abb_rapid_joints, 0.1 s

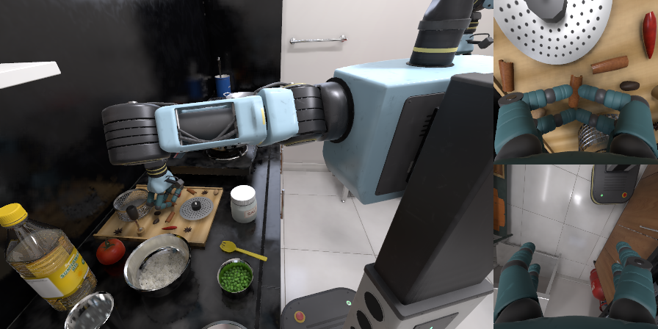R joints 24 126 -10 116 -53 91 105, 332 -401 337, 0 0 -100, 0 100 0, 112, tips 19 -66 131, 19 66 131, -19 66 131, -19 -66 131. L joints 56 97 -86 91 -86 60 136, 331 566 17, 0 0 -100, -79 62 0, 5, tips 19 10 108, 19 -11 108, -19 -5 108, -19 6 108. Torso joints 734. Base. Camera -300 404 535, 83 -16 -54, -22 -97 -5
T_ROB_R: MoveAbsJ [24.0,126.0,-9.9,116.0,-52.9,90.7,105.3], vmax, fine, tool0;
T_ROB_R: g_MoveTo 111.7;
T_ROB_R: Set_thumb [18.6,-65.8,131.2];
T_ROB_R: Set_index [18.6,65.7,131.2];
T_ROB_R: Set_middle [-18.6,65.7,131.2];
T_ROB_R: Set_ring [-18.6,-65.7,131.2];
T_ROB_L: MoveAbsJ [56.2,96.7,-85.9,91.5,-86.3,60.3,135.9], vmax, fine, tool0;
T_ROB_L: g_MoveTo 5.2;
T_ROB_L: Set_thumb [18.6,10.1,108.3];
T_ROB_L: Set_index [18.6,-11.3,108.2];
T_ROB_L: Set_middle [-18.6,-5.4,108.2];
T_ROB_L: Set_ring [-18.6,6.1,108.2];
Set_torso [734.2];
Set_base [0.0,0.0,0.0];

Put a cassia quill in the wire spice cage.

T_ROB_R: MoveAbsJ [24.1,126.0,-9.9,116.0,-52.9,90.7,105.3], vmax, fine, tool0;
T_ROB_L: MoveAbsJ [56.8,97.7,-84.9,92.6,-86.3,61.9,136.1], vmax, fine, tool0;
T_ROB_L: g_MoveTo 0.0;
T_ROB_L: Set_thumb [18.6,7.2,106.6];
T_ROB_L: Set_index [18.6,-6.0,104.8];
T_ROB_L: Set_middle [-18.6,-0.1,104.7];
T_ROB_L: Set_ring [-18.6,0.8,104.7];
Set_base [-0.1,0.1,0.0];
